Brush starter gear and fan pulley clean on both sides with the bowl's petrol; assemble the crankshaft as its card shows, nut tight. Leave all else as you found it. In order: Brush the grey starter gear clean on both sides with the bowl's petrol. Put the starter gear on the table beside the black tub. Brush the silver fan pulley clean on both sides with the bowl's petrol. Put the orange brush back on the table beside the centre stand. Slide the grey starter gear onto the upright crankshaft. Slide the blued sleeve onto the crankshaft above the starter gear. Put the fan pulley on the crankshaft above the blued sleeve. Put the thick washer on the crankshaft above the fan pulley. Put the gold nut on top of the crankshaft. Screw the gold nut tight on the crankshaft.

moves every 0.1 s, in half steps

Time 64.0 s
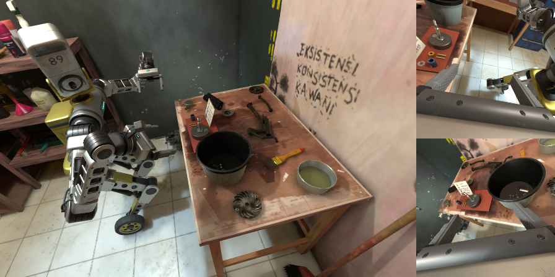C543 R454609369556554563560526424110e383638323 L410624483513555418402497482110e361646556

hold
R500496500 L500496500
R500488500e500488500 L500488500e500488500
R500476500e500476500 L500476500e500476500
R500466500e500466500 L500466500e500466500
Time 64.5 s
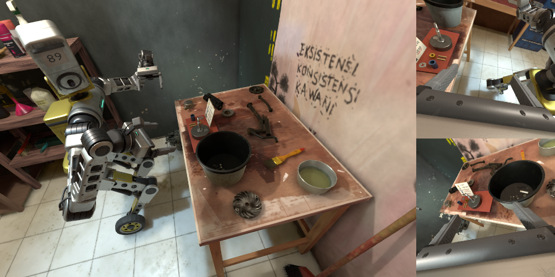C543 R454606369556554563560526424110e383635323 L410620483513555418402497482110e361643556

R500456500e501458498 L500456500e503458499
R500448500e503450499 L500450500e504452500
R500454500e500454500 L500454500e502456501
R500460500e500460500 L500460500e500460500
R500462500e500462500 L500462500e500462500
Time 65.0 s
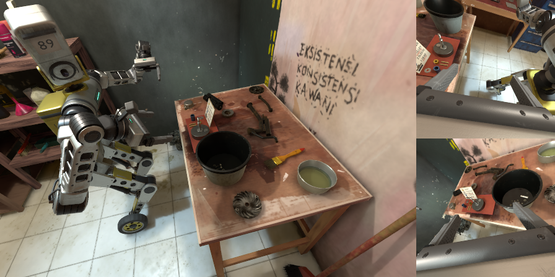C543 R454593369556554563560526425110e384623322 L410608483513555418402497482110e362631556

R500462500e500462500 L500462500e500462500
R500460500e500462500 L500460500e500460500
R500462500e500462500 L500462500e498462499
R500462500e500462500 L500462500e498460499
R500460500e500460500 L500460500e500460500
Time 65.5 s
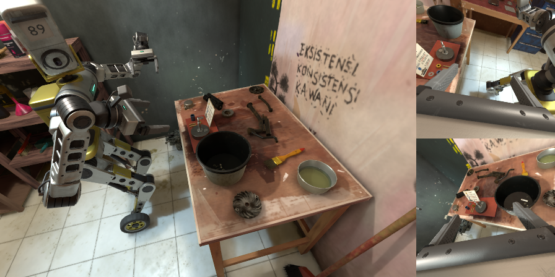C543 R454583369556554563560526424110e384613322 L410597483513555418402497482110e362621556

R500458500e500460500 L500458500e500460500
R500458500e500458500 L500458500e500458500
R500458500e500458500 L500458500e500458500
R500460500e500460500 L500460500e500460500
R500460500e500460500 L500460500e500460500
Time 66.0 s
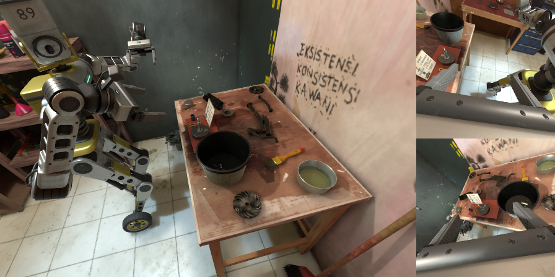C543 R454571369556554563560526425110e384601322 L410586483513555418402497482110e362609556

R500462500e500460500 L500462500e500460500
R500466500e497466501 L500466500e497464501
R500476500e496474503 L500476500e493470501
R500488500 L500488500
L500498500
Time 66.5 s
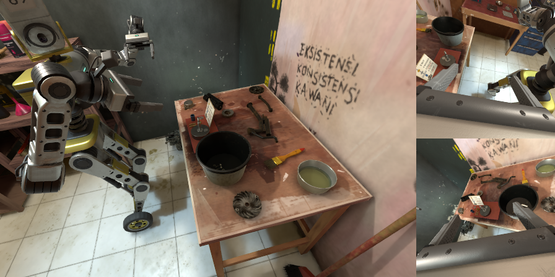C543 R454565369556554563560526424110e383594323 L410580483513555418402497482110e361601556

hold
hold
hold
hold
B501500503
B505500511
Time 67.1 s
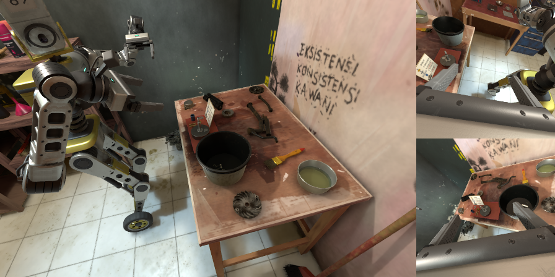C543 R455565370555554563561526425110e384594323 L410579483514555418402497481110e361601556

B509500521
R503500504 B514500531
B518501541
B521501550
R501500503 L501500503 B524501557
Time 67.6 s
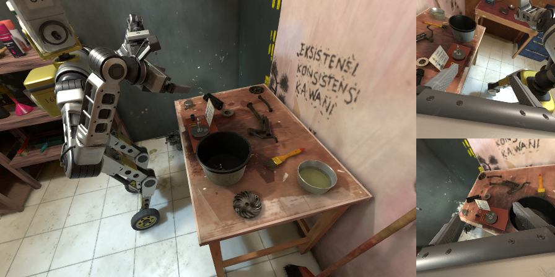C543 R472565393545554571571526435110e406594334 L411579498526555421406497467110e353601562

R501500503 L499500502 B527502563
B530502569
B532502574
L499500502 B533502578
R500500500 B534503580
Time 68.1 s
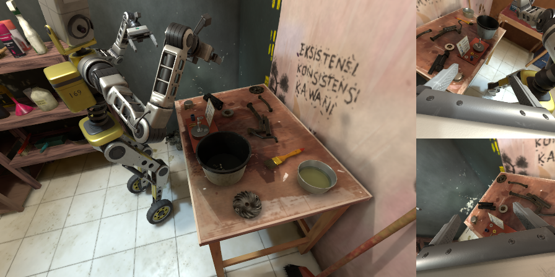C543 R495565441524554580586526456110e446593364 L407579525546555431418497443110e335601570

B535503581
B534503580
B533502578
B532502575
B530502570
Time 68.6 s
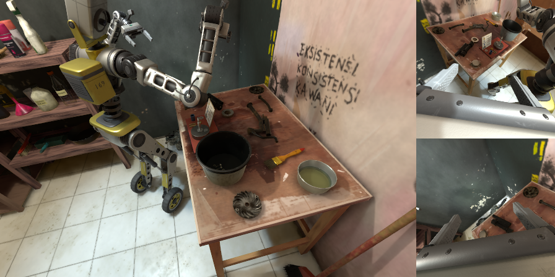C543 R503565497500554584595526483110e479593410 L395579552565555447438497421110e312601574

B528502565
B525501558
B522501551
B518501542
L501500498 B514501533
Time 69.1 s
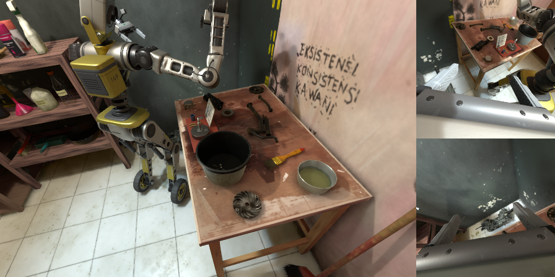C543 R500565535483554582596526502110e494593447 L383580568574555461455497411110e296601573

R500500496 B510500523
B505500513
R502500496 L503498499
hold
R501498498
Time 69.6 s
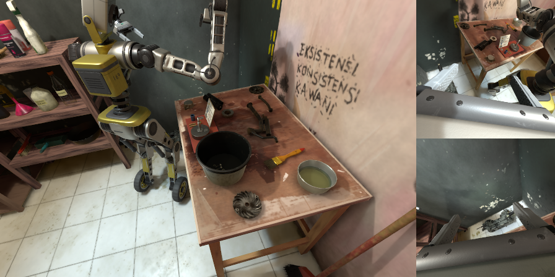C543 R499565540481554582596526505110e496594455 L381579570575555463458497409110e293601572

hold
hold
hold
R507510503498504499500
R519522507495510497500
R535544514491518496500
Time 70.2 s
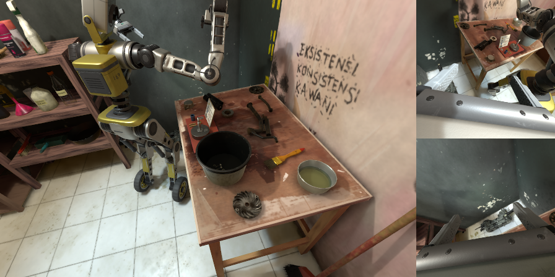C543 R502568541486556581597525500110e495594455 L381579570575555463458497409110e293601572

R551562519489524495500
R564580523487532494500
R575592524486536493500
R578596521486534491500
R578598517489532490500
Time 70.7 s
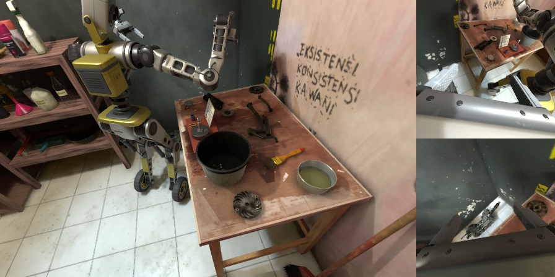C543 R520591547512566574594517469110e493598453 L381579570575555463458497409110e293601572

R576600511492530489500
R574600506493528490500e490514489
R573600503496526489500e490512489
R572602503499522488500
R569602499501518489500
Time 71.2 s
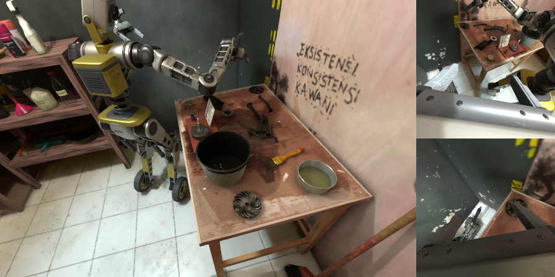C543 R540619548535567566585507448110e491602450 L381579570575555463458497409110e293601572

R569602495502516490500
R568602492505514489500
R564602490506514487500
R562602489508510488500
R558600490510508489500
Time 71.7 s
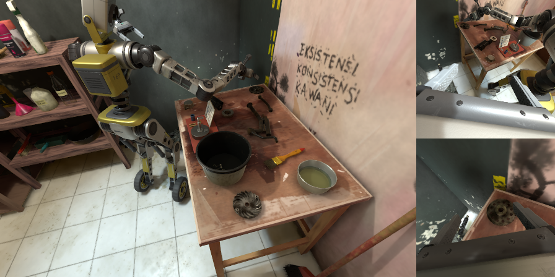C543 R557646546549559564579502439110e487611453 L381579570575555463458497409110e293601572

R552590489510506489500
R543574489507506490500
R530552492505504494500
R520532496504502497500
R511514496
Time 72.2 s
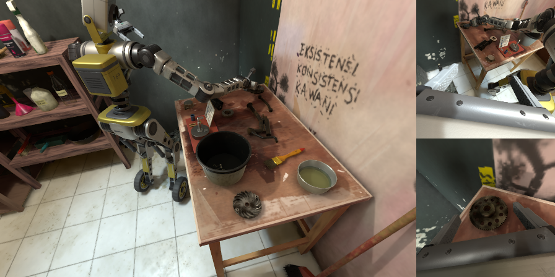C543 R566662544554553565577500436110e485617459 L381579570575555463458497409110e293601572

hold
hold
hold
R503506504
R505512509
R511520514
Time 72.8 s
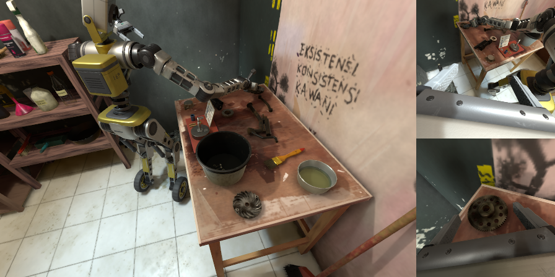C543 R567664545554553565577500436110e486617460 L381579570575555463458497409110e293601572

R515526520501500498500
R517526521
R517520521
R515512516
R508508511
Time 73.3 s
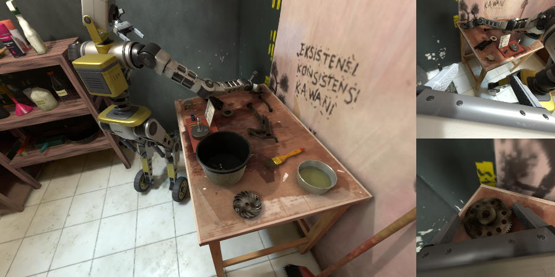C543 R571669550555552565577500436110e486619471 L381579570575555463458497409110e293601572

hold
hold
R500500500
hold
R500500500500500500460
R500500500500500500460
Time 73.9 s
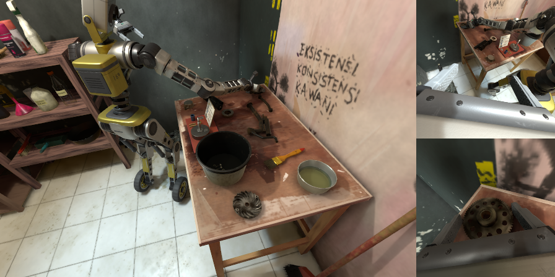C543 R571669550555552565577500436100e486619472 L381579570575555463458497409110e293601572

R500500500500500500460
R500500500500500500490
R500500500500500500490
R500500500500500500490
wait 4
R500494500 L500508504
R500486500 L501518512
R497468501 L503532521
